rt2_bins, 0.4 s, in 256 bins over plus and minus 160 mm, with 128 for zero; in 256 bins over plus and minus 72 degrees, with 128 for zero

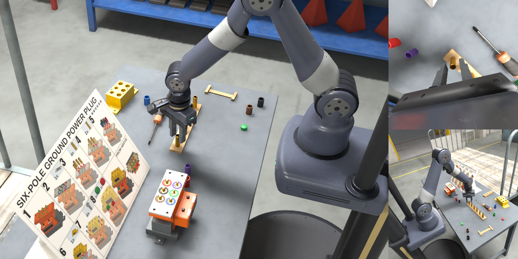R 485 61 874, 0 0 -100, 87 -50 0, 31. Base. Camera 187 1100 1893, 17 -72 -68, -96 -27 4

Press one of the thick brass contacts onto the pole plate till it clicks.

0 127 128 125 128 128 128 239 128 128 128
